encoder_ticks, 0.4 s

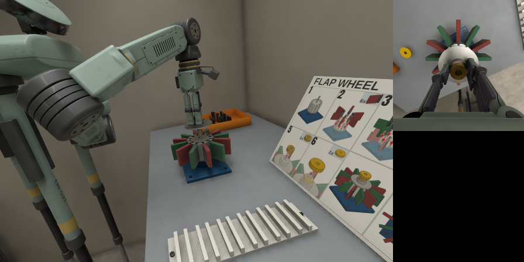R joints 82 110 -60 115 -58 106 74, 571 -112 187, 0 0 -100, -51 -86 0, 37. Torso joints 618. Base. Camera 464 -685 349, 16 93 -34, 97 -22 -14
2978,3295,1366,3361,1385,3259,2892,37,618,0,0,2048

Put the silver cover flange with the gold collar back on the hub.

2980,3288,1358,3373,1376,3251,2894,26,618,0,0,2048
